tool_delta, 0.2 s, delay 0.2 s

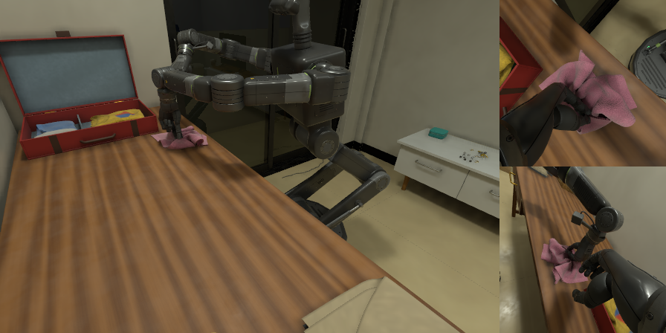R -272 299 1155, -2 100 -10, -21 -10 -97, 36, tips 15 21 124, 21 73 125, 4 72 125, -12 73 122, -27 75 109. L -276 433 972, 25 83 -51, 36 -56 -74, 0, tips 14 -37 126, 23 -50 125, 7 -53 127, -9 -40 58, -21 -39 53. Base. Camera 471, 0 51 86, 100 0 0

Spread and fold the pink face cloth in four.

R500500500500500500501m500500500r499501500l500500501 L498519479515502496500t502481494i498506498m499508496r499499499l500499498
